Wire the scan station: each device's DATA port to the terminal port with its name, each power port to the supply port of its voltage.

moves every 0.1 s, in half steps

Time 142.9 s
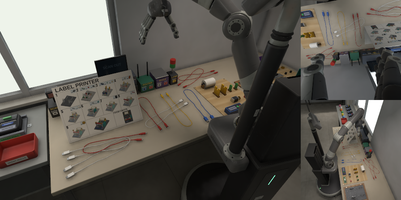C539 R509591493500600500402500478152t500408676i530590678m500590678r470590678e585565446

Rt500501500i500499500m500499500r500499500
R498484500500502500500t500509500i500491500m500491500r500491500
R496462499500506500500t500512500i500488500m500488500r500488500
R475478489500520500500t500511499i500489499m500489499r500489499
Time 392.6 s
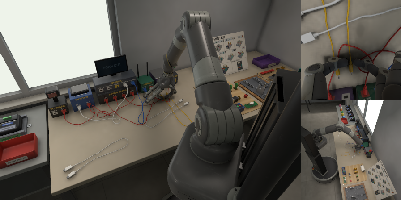C539 R518701503487599496405487472014t500480657i530624658m500517659r470622659e541561438

Rt500504499m500492497r500492506
Rt500504499i500492506
Ri500492506m500496499r500492506
Rt500503500i500492506m500497500r500492505
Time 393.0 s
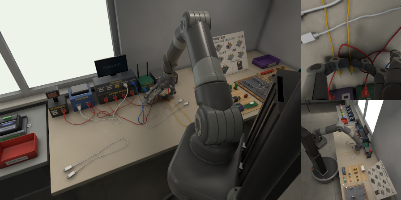C539 R518701503487599497405487471002t500484655i530614666m500510656r470615665e541561438

Ri500492505m500499501r500492505
Rt500501501i500495503m500501502r500492505
Rt500502501i500499501m500500502
Ri500499500r500498502
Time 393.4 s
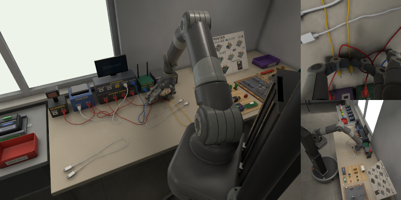C539 R518701503487599496405487472000t500486656i530608670m500509658r470606670e541561438

Rt500503500i500500499m500498500
R500500498t500503499i500502499m500496498r500499501
R500498498t500504499i500497502m500495498r500496502
Ri500494503m500494498
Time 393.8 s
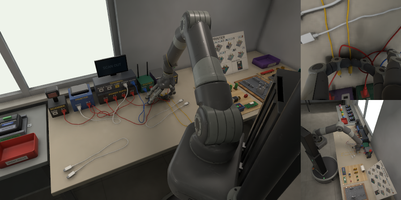C539 R517701502487599496405487472000t500488656i530609670m500509658r470605671e541561438

Ri500497501m500496499r500495503
Rt500501500i500498501m500498499r500495502
Rt500502500i500498501r500498501
Ri500499501r500501499
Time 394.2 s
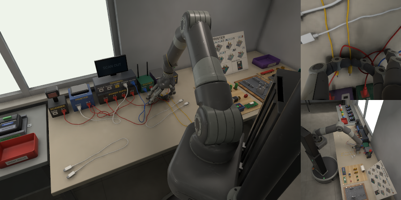C539 R517701502487599496405486472000t500488657i530603672m500509659r470600674e541561438

Ri500500499r500504498
R500498500
R498476500i500502499m500497499
R496446499500498500500
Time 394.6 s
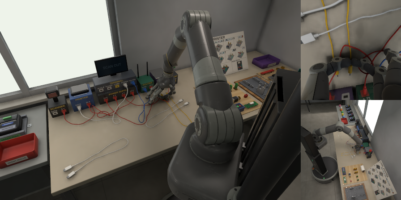C539 R517699502487599496405486472000t500488657i530603672m500509659r470604672e541560437

R480426494t500502499
R463420490499498502500i500499501m500496498
R448418488499496502500t500503499i500497501m500495498r500498501
R443418487499496502500t500504498i500496502m500494497r500495502
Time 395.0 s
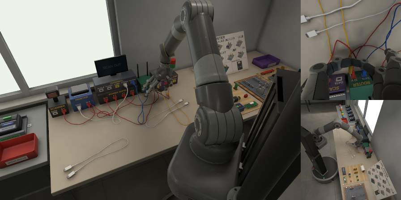C539 R510682501486599496406485469000t500488657i530603672m500509660r470603672e539549431

R435424484499496502500t500503498i500495502m500495497r500493503
R426434482499494502500t500504498i500494503r500494503
R413452479m500494497r500496502
R406468477499496502500i500496502
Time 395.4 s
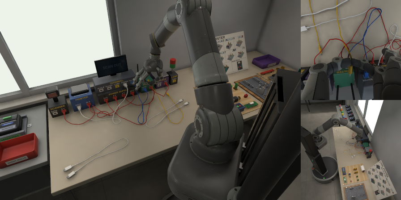C539 R494667497484599495407484466000t500489658i530597675m500508660r470596675e533543424

R402486478499496502500r500498501
R402498478499496502500
R402506476499496502500
R400508478499496502500e449520500
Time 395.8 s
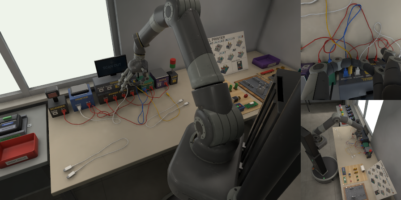C539 R472666492483598494409482463000t500489658i530595676m500508660r470595676e523544423

R400514478499496504500e447526502
R403518482499496504500
R433528493500496502500m500493496
R463538507i500499500
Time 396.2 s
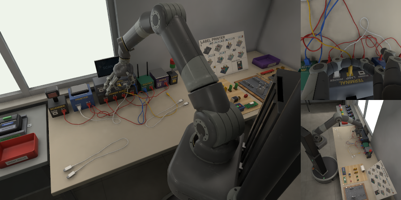C539 R452670488482598492410480461000t500489658i530595676m500508660r470595676e513551424

R483544516t500505498
R490544519
R494530512t500504498m500494497
R499510504t500502499i500501500m500496498r500501500
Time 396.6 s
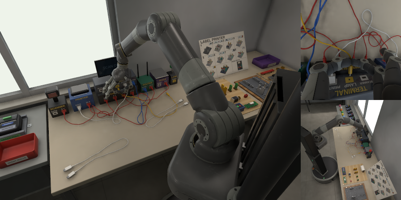C539 R449679491482598492410480460000t500489658i530594676m500509660r470595676e510559428

R500500500500500502500i500505498r500505498
Ri500507497r500507497
R500500500i500507497r500507497
hold
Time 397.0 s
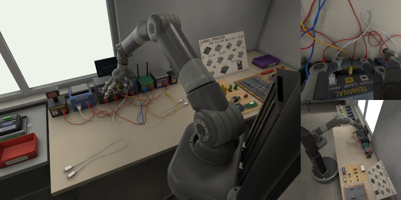C539 R449679492481598492411479460000t500489658i530601674m500509660r470601674e510559428

Ri500504498r500503498
hold
hold
R501498504
R500496508
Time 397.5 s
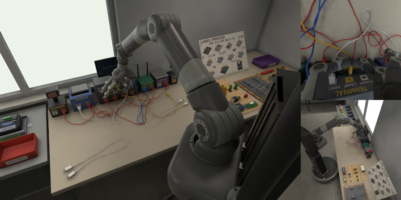C539 R449679492481598492411479460000t500489658i530604672m500509660r470604672e510559429

R500496510
R498498511
R498500509
R496504507
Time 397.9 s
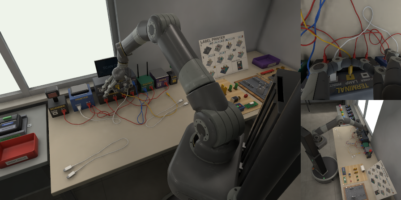C539 R449678494481598492411479460000t500489658i530604672m500509660r470604672e510561429

R493506506
R495504505
R497500507t500503498m500495497
R499494506i500498501m500494497r500498501
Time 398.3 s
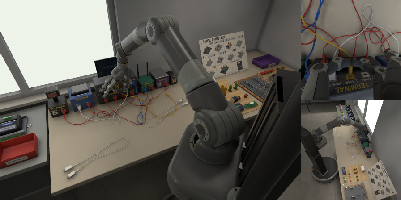C539 R448679495481598492410479461000t500489658i530604672m500509660r470604672e509562430

R499492504t500504497i500496502m500493496r500495503
R499490504i500495502r500493503
R497490505t500505497i500495503m500492495r500494503
R497490507i500495502m500491495r500496502
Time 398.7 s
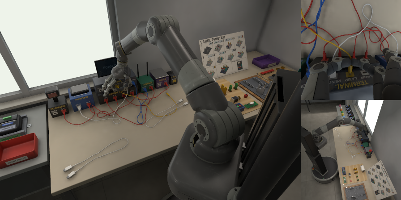C539 R448677496481598492410479461000t500489658i530599674m500509660r470598675e509562430

R496494509i500496502r500497501
R496496511r500498501
R494496512i500498501
R495498514
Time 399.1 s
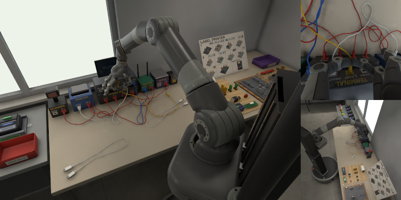C539 R447676497481598491410479461000t500489658i530596676m500509660r470595676e509563430

R494498518
R492496520
R494494518
R492494520
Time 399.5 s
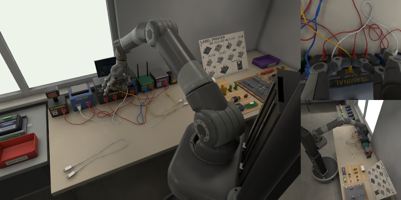C539 R446677498481598491411479460000t500489659i530595676m500509661r470595676e508565431

R491494523
R492492527
R491492531
R499504504500500500500
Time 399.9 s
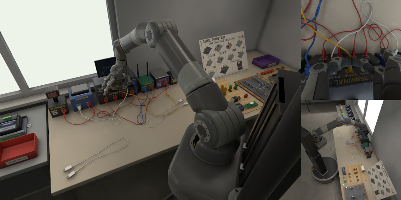C539 R446677498481598491410479461000t500488659i530595676m500509661r470594676e508566431

hold
hold
hold
hold
